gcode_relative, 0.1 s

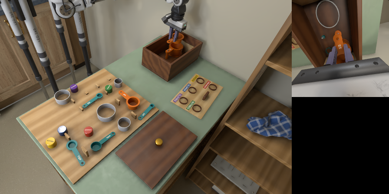R 777 309 143, -1 0 -100, -100 7 1, 22. Base. Camera 1244 -590 770, -37 54 -76, 78 62 7

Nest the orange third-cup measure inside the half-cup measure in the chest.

G91 G1 X0.2 Y0.7 Z-8.8 A0.0 B0.0 C0.0 S19.2
